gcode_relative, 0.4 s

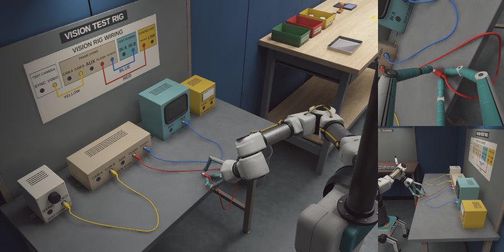R 564 -85 15, 72 -1 -69, -69 2 -72, 24, tips 0 -26 199, 13 7 199, -13 7 200. Base. Camera -141 605 1010, 61 -51 -60, -66 -75 -2

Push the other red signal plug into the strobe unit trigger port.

G91 G1 X0.0 Y0.0 Z0.0 A0.0 B0.0 C0.0 S18.4
M100 (index) -23.0 -15.0 -9.9
M100 (middle) 24.0 -13.6 -10.4
